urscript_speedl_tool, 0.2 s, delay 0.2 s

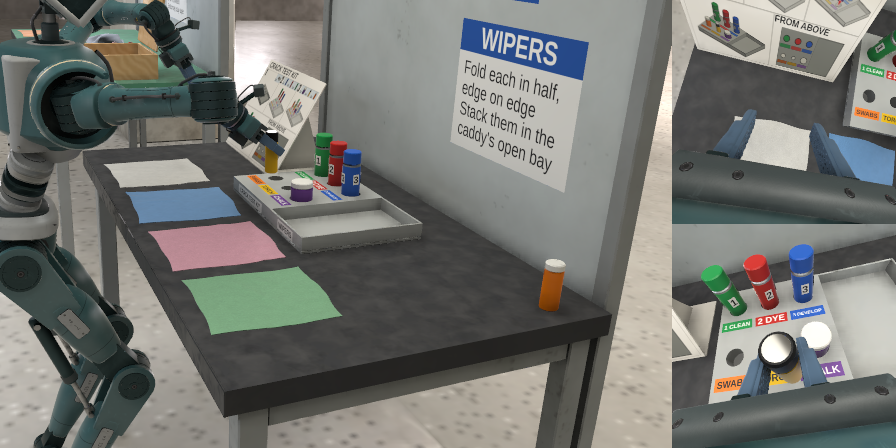R -120 484 1815, 70 62 35, 46 -1 -89, 30. L -365 394 2116, 45 86 22, 43 0 -90, 66. Base. Camera 1500, 2 35 94, 100 -5 0

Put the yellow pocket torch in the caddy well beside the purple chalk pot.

speedl(in_tool([0.022, -0.044, 0.072, 0.00, 0.00, 0.00]), a=5) # right
rq_move(195) # right
speedl(in_tool([0.000, 0.000, 0.000, 0.00, 0.00, 0.00]), a=5) # left
rq_move(103) # left
set_base([0.000, 0.000, 0.00])
